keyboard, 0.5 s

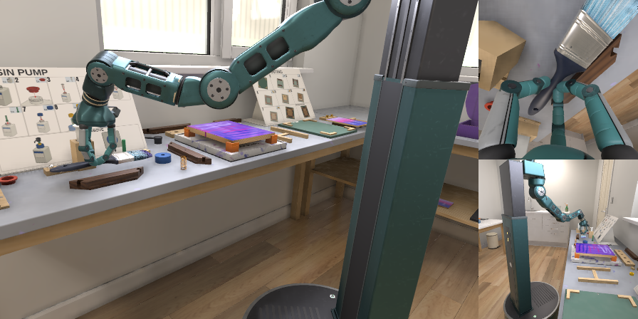R -360 277 793, -1 100 -10, 72 -6 -69, 7, tips 0 -23 151, 5 3 148, -5 3 149. Base. Camera 1086, 1 31 95, 100 -5 0

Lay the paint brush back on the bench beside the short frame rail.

> d2 f34 s1 k1 z17
